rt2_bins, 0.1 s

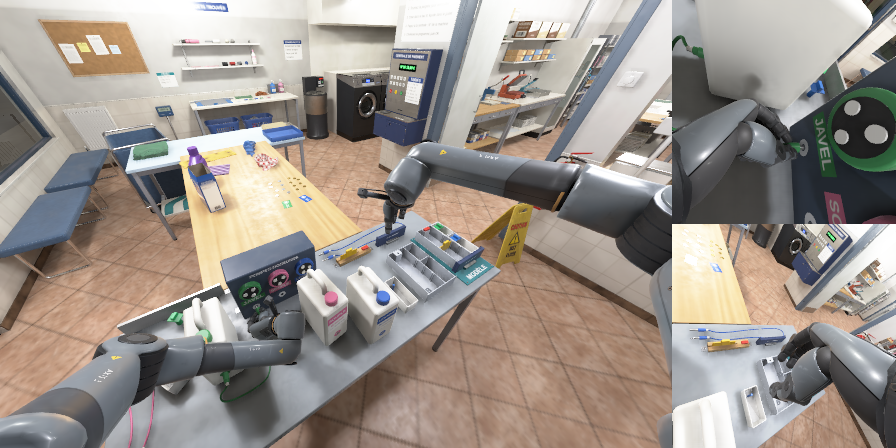R 654 -132 1269, 0 -1 -100, 97 -23 0, 34, tips 17 22 124, 26 72 124, 6 72 124, -13 40 67. L 536 291 935, 80 35 -50, 58 -69 44, 5, tips 21 -37 125, 25 -61 123, 6 -57 121, -13 -40 67. Base. Camera 133 2 1688, 77 4 -63, 4 -100 0

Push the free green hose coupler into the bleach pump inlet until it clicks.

0 128 128 128 128 128 128 165 128 128 128 128 128 128 128 128 128 128 128 128 130 129 128 128 128 128 255 126 137 131 128 128 128 128 128 128 128 128 128 128 128 128
